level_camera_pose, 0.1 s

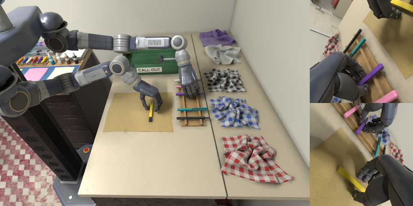R -60 623 618, -1 96 -28, 100 0 -3, 26, tips 15 26 125, 21 68 126, 3 67 125, -13 68 122, -27 69 109. L 120 615 691, 27 96 -1, 4 0 100, 13, tips 15 -34 125, 21 -62 125, 4 -61 125, -12 -61 122, -28 -63 110. Base. Camera 641, -5 70 72, 100 7 0
R485656404499596472600500497026t500500500i500500500m500500500r500500500l500500500 L530654423527596499504500600013t500500500i500500500m500500500r500500500l500500500 B500500500

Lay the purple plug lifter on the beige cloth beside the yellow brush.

Rr500501500 L530654423527596499504500600000t500495500i500504500m500505500r500505500l500506500
